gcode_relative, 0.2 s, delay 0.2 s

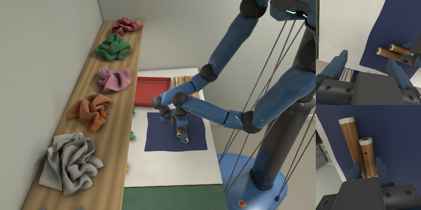R 451 -174 803, -45 8 -89, 88 -14 -46, 35. L 461 -18 929, 0 0 -100, 0 -100 0, 94. Base. Camera 630 750 1855, -6 -73 -68, -98 16 -8

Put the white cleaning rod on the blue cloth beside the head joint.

T1 G91 G1 X2.0 Y-1.4 Z7.4 A-0.1 B-0.3 C0.0 S35.2
